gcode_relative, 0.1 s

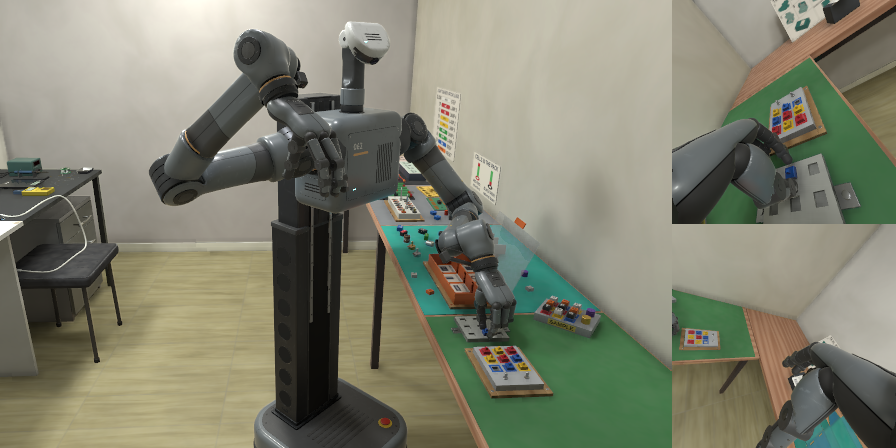R 353 -459 434, 0 0 -100, 100 0 0, 96, tips 17 -13 122, 29 106 123, 6 107 125, -18 107 121. L 516 -30 27, 1 -1 -100, -90 43 -1, 9, tips 17 -28 124, 25 -64 125, 6 -43 74, -13 -40 67. Base. Camera 918 -1036 644, -62 71 -34, 74 67 2

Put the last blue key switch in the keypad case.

T2 G91 G1 X0.0 Y0.0 Z0.0 A0.0 B0.0 C0.0 S9.0
